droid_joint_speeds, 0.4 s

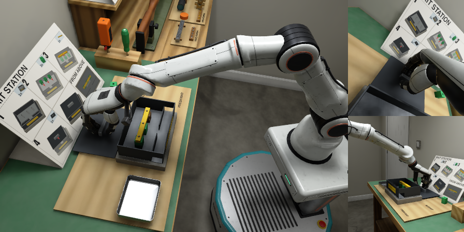R joints 11 36 78 -23 32 13, 825 -155 46, 5 -2 -100, 93 -37 5, 23, tips 21 45 176, 33 89 178, 9 89 178, -14 57 87, -30 55 79. Torso joints 418. Base. Camera 740 451 852, -17 -60 -78, -98 20 6

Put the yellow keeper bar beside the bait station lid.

[0.00, 0.00, 0.00, 0.00, 0.01, 0.00, 0.83, 0.000, 0.000, 0.000, 0.000, 0.000, 0.000, 0.000, 0.000, 0.000, 0.000, 0.002, 0.005, -0.001, 0.000, 0.006, 0.000, 0.000, 0.000, 0.000]
